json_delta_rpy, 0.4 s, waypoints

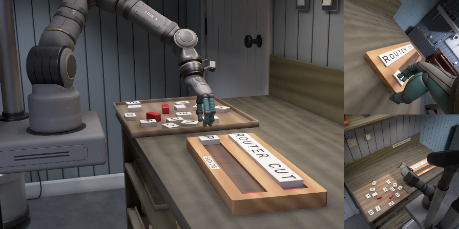R 432 -74 71, 0 -1 -100, 10 -99 1, 41, tips 12 12 105, 18 66 105, 3 66 106. Base. Camera 99 -1239 369, 20 95 -23, 98 -21 -3

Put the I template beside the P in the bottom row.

{"arm": {"position": {"x": -3.0, "y": 152.3, "z": 1.8}, "rotation": {"roll": 0.5, "pitch": 0.0, "yaw": 24.7}, "grip": 0.67, "thumb": {"thumb_x": 0.0, "thumb_y": -6.5, "thumb_z": 0.0}, "index": {"index_x": 0.0, "index_y": 7.4, "index_z": 0.0}, "middle": {"middle_x": 0.0, "middle_y": 6.4, "middle_z": 0.0}}, "base": {"forward": 0.0, "left": 0.2, "turn_left": 0.0}}
